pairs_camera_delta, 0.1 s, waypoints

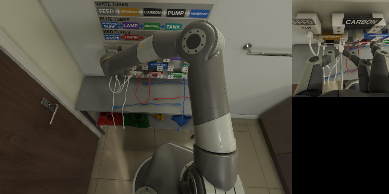R -127 -193 905, 10 -18 98, 99 12 -8, 7, tips 0 -15 175, 30 97 176, 0 15 177, -30 103 174. Base. Head 22 60. Camera 1770, 0 -50 -86

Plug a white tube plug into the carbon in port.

position x=+0 y=-21 z=+24 rotation rx=+0.6 ry=-0.9 rz=-0.2 grip=-7 thumb thumb_x=+0 thumb_y=+20 thumb_z=-9 index index_x=+0 index_y=+0 index_z=+0 middle middle_x=+0 middle_y=-35 middle_z=-19 ring ring_x=+0 ring_y=+6 ring_z=-4 | base forward=+0 left=+0 turn_left=+0.0
